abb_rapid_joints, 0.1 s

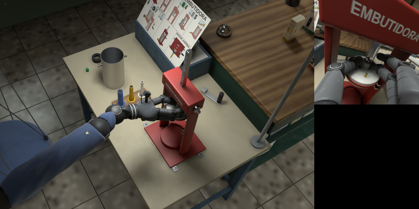R joints 77 53 -98 106 12 -35 154, 993 -188 291, 93 32 -18, 36 -89 28, 26, tips 0 -22 180, 15 37 178, -15 17 179. Torso joints 694. Base. Camera 847 -966 1387, 5 58 -81, 100 0 5
MoveAbsJ [76.5,52.8,-97.8,106.2,12.3,-34.6,154.0], vmax, fine, tool0;
g_MoveTo 26.2;
Set_thumb [0.0,-21.7,179.6];
Set_index [15.2,36.5,177.9];
Set_middle [-15.2,17.4,178.9];
Set_torso [693.9];
Set_base [0.0,0.0,0.0];

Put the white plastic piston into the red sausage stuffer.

MoveAbsJ [76.9,53.0,-97.8,106.4,11.5,-34.2,154.1], vmax, fine, tool0;
g_MoveTo 11.1;
Set_thumb [0.0,-13.2,177.2];
Set_index [15.2,36.1,177.8];
Set_middle [-15.2,2.5,173.0];
